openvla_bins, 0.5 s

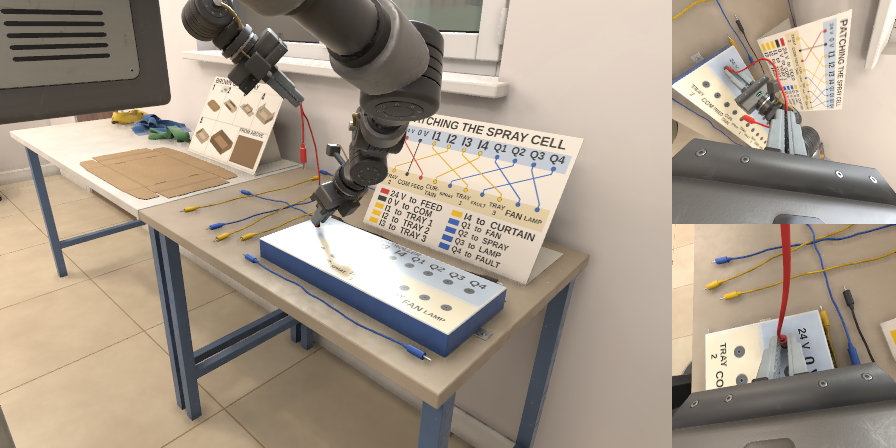R -36 -13 1028, -46 51 72, 70 -29 65, 11. L -77 -240 892, 69 57 45, 72 -64 -28, 2. Base. Camera 1208, 1 -92 -40

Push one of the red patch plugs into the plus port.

128 127 127 127 128 128 60 128 128 128 128 128 128 1 128 128 128
